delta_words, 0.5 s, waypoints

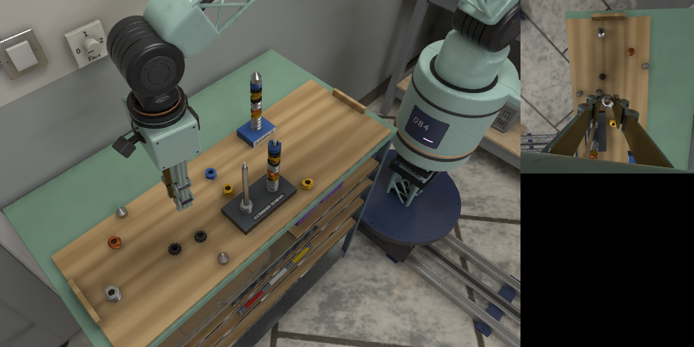R -166 685 461, -2 100 -1, -56 0 83, 28. Camera 858, 0 80 60, 100 0 0

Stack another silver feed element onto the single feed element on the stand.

R right 106 up 76 away 40 tipaway 1 ccw 8 tipright 1 close 7
